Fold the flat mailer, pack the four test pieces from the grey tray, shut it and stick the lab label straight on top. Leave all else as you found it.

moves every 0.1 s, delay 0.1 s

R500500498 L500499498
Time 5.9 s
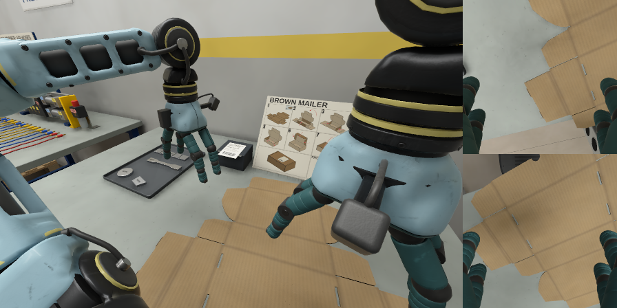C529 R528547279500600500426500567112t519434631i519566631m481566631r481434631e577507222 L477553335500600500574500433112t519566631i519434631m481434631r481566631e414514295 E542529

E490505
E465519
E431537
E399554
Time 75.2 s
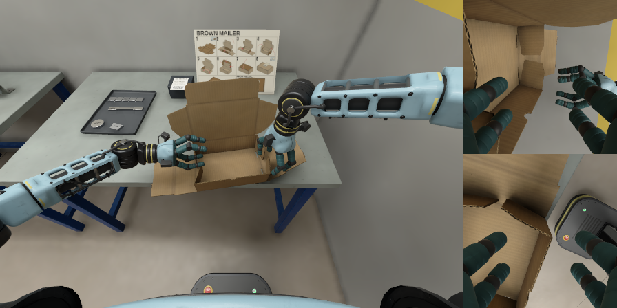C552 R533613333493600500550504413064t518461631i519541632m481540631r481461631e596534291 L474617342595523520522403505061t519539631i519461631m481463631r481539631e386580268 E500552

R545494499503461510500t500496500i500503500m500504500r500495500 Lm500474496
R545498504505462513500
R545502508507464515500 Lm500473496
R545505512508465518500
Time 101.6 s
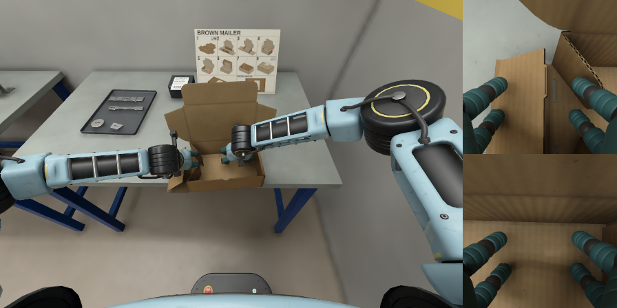C552 R504640355494590543599500513062t519461631i519539631m481540631r481461631e566549305 L458633346496581559600498509061t518538631i519461631m481455631r481539631e393567282 E500552

Rm500496501 L517499521m500510500
L511499519t500502500m500509500
L506500513m500508500
L502500506
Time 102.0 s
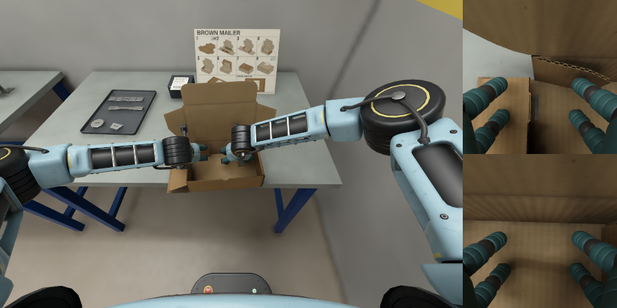C552 R504640355494590543599500513062t519461631i519539631m481539631r481461631e566549304 L463633353494581558600500509061t518539631i519461631m481461631r481539631e400568288 E500552

L494497491501501499500
L485492476501500497500t501502500
L477481470500500496500m500503500
Rr500501500 L471470472499500494500m500501500
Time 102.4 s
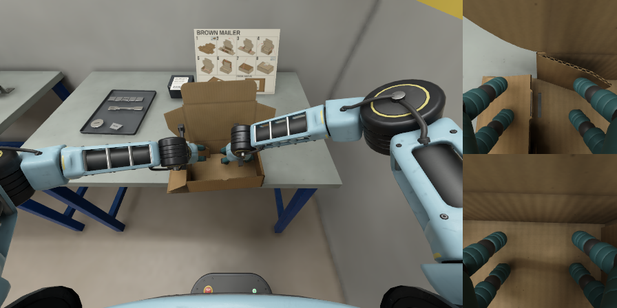C552 R504640355495590543599500513062t519461631i519539631m481539631r481461631e565549304 L461632351495581559600499509062t518540631i519461631m481465631r481539631e398567287 E500552

Rm500497500 L466466477496500492500m500499500
L461467478493501489500t500499500
L457473476488502487500m500497500
L454478474486502484500m500497500
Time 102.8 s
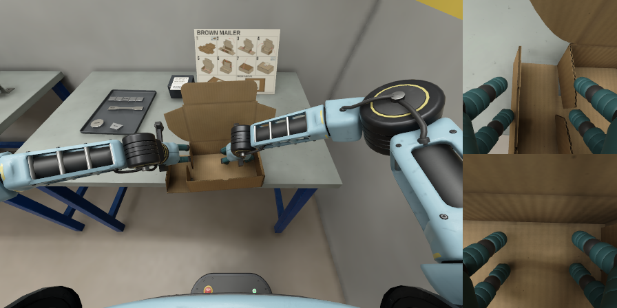C552 R504640355495590543599500513062t519461631i519539631m481539631r481461631e566549304 L452623343502583556599492509063t519540631i519461631m481465631r481539631e385562275 E500552

L454487469484503479500m500497500
L457495464484503474500
L460504461484503468500m500498500
Rm500497501 L463510458484503465500m500499500
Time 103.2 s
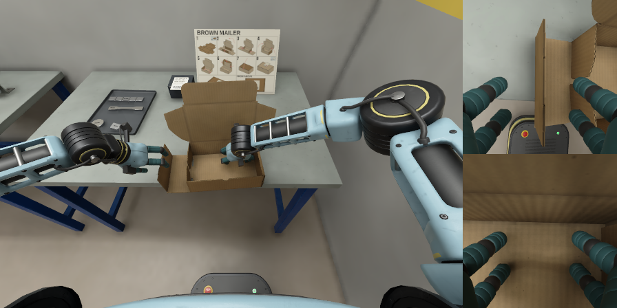C552 R504640355495590543599500513062t519461631i519539631m481539631r481461631e566549304 L436618331525588540595470508062t519539631i519461631m481462631r481539631e375556255 E500552

L465514458485502463500
L467515459486501462500
Rr500501501 L477520463492498462500
L489527469498493462500
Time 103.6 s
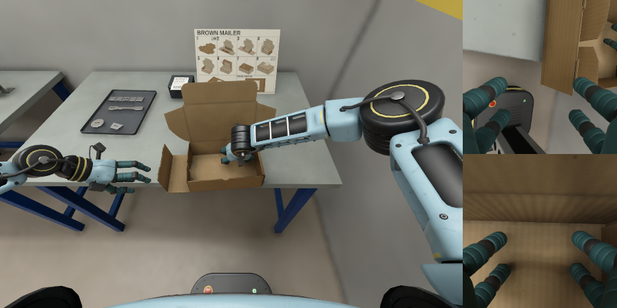C552 R504640355495590543599500513062t519461631i519539631m481539631r481461631e566549305 L427623317558577524577438514062t519539631i519461631m481461631r481539631e372553237 E500552

L505535478505487464500
Rr500501501 L515541485509481467500
L520542489510479472500
L518540492509479478500
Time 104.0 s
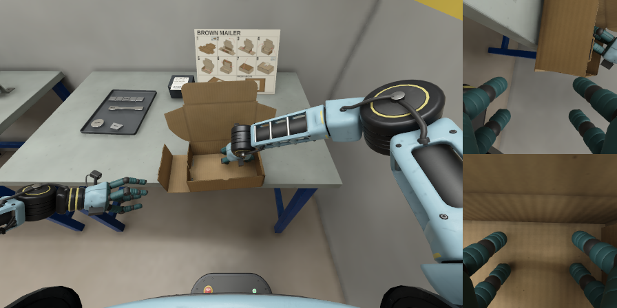C552 R505640355495590543599500513062t519461631i519539631m481539631r481461631e566549305 L429632310581547536544412518062t519539631i519461631m481461631r481539631e373554235 E500552

L512530494507484486500
L506518497504490493500
hold
hold
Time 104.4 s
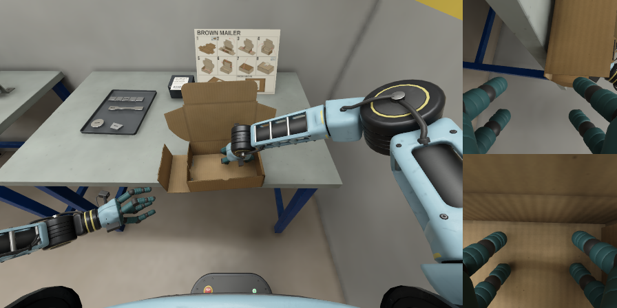C552 R504640355495590543599500513062t519461631i519539631m481539631r481461631e566549305 L433641309580531551526405517062t519539631i519461631m481461631r481539631e373559242 E500552

hold
hold
L505499512501498499500
Rm500496501 L510498524501497498500
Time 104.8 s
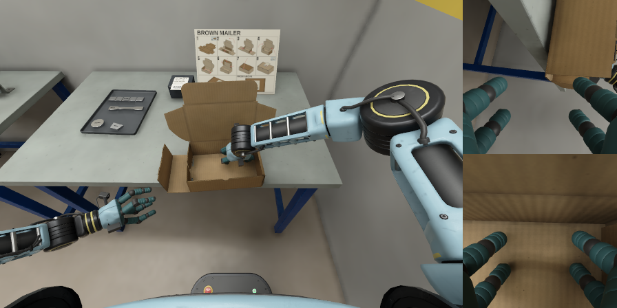C552 R504640355495590543599500513062t519461631i519539631m481539631r481461631e566549305 L433641309580531552526405517062t519539631i519461631m481461631r481539631e373560243 E500552

L519497529502496497500
L528497526
L536498518
Rm500496500 L540499511
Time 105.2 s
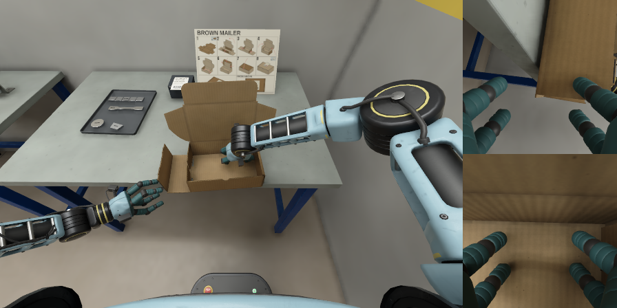C552 R504640355495590543599500513062t519461631i519539631m481539631r481461631e566549305 L438641317579528555522404516062t519539631i519461631m481461631r481539631e374562248 E500552

L539499506
L535497504t499500500
L524489502500504500500
L513480501500510500500
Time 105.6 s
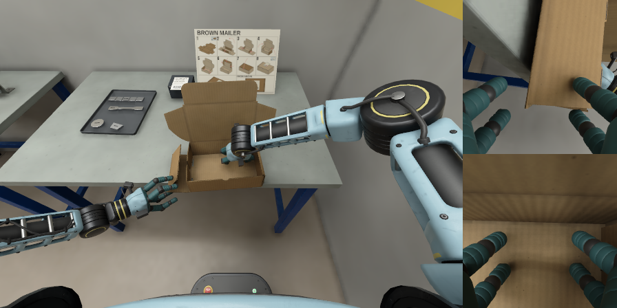C552 R504640355495590543599500513062t519461631i519539631m481539631r481461631e566549305 L450640320578527556522404516062t519539631i519461631m481461631r481539631e376565252 E500552

L505474501499518502500
L503473502498524504500
Rr500502501 L505476505497527509500
L507479508496528513500i500502500e504488518
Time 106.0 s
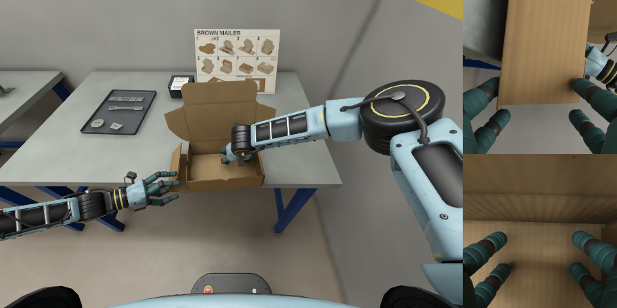C552 R504640355495590543599500513062t519461631i519539631m481539631r481461631e566549305 L452632320587529540526404512065t518539631i519458631m481461631r481539631e375562253 E500552

L510482512495526518500i500504500
L512485516495523522500i500506500
L514487520497518526500i500508500
L515489522499512528500i500509500e513480532
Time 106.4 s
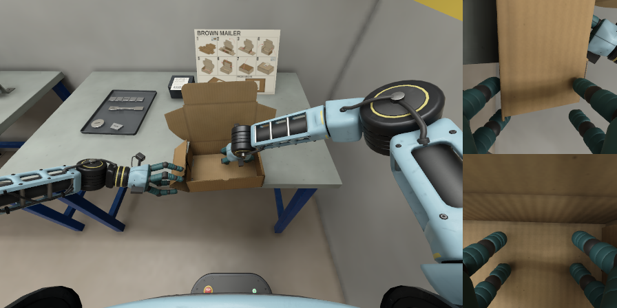C552 R504640355494590543599500513062t519461631i519539631m481539631r481461631e566549305 L455628322588546514546411507067t518539631i519456631m481461631r481539631e377559259 E500552

L516490524502503529500i500509500e511480526
L517492524506494528500i500509500e510480520
L518493524510488527500i500509500m500499500e510477518
L518493523513485526500i500509500e514474522
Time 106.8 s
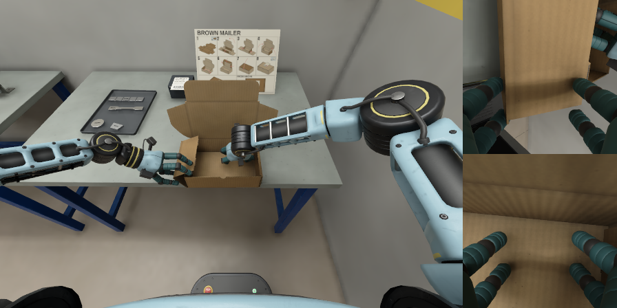C552 R504640355495590543599500512062t519461631i519539631m481539631r481461631e566549305 L459626328573568509568427505065t518539631i519458631m481462631r481539631e380552268 E500552

L518493520516485524500i500509500e514478521
L517494518519485522500e514488520
Rr500501500 L516495517521486520500e512500518
L515494517523486519500
